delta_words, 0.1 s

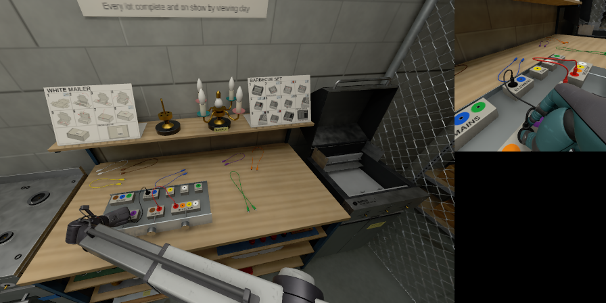R -536 764 469, -34 79 51, 86 3 52, 0, tips 14 42 122, 16 61 122, 7 33 71, -8 29 65, -17 31 57. Base. Camera 826, 0 61 79, 100 0 0

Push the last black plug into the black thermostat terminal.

R left 1 down 10 tipaway 0t506534479i506465484m500500500r500500499l501500500 B500500500
